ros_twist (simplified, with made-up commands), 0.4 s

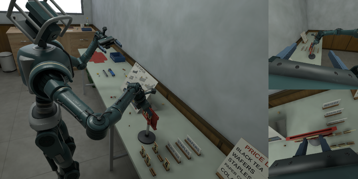R 540 -306 1043, 52 0 -85, 0 -100 -1, 40. L 443 97 1312, 19 -96 -18, -96 -15 -25, 110. Base. Camera 90 -999 1658, 38 78 -50, 91 -40 7

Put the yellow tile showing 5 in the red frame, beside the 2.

right_twist: {linear: {x: 0.002, y: 0.001, z: -0.024}, angular: {x: 0.00, y: 0.00, z: 0.00}}
right_gripper: {position: 0.038}
left_twist: {linear: {x: 0.000, y: 0.000, z: 0.000}, angular: {x: 0.00, y: 0.00, z: 0.00}}
left_gripper: {position: 0.110}
cmd_vel: {linear: {x: 0.000, y: 0.000}, angular: {z: 0.000}}
